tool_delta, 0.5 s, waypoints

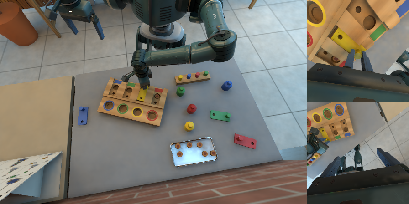R -278 413 482, 0 100 0, -96 0 27, 110. L -70 667 380, 0 100 1, -28 -1 96, 21. Base. Camera 728, -3 92 39, 100 3 0

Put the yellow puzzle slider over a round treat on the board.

R500500500 L504494500500500500511
